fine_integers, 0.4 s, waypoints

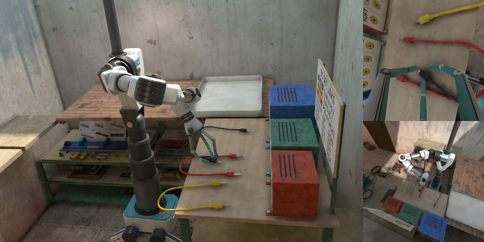R 447 -213 28, 47 -17 -87, -81 30 -50, 37, tips 0 -25 200, 22 12 200, -22 12 200. Base. Camera 723 -1508 867, -26 86 -43, 96 24 -11
44698,-21304,2845,-15915,22763,-6112,3743,0,-2510,19970,2168,1223,19954,-2238,1191,19952,0,0,0

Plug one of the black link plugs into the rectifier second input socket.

43163,-22550,3452,-15487,22115,-7064,3737,0,-2520,19915,2188,1230,19960,-2065,1363,19960,1,-1,1
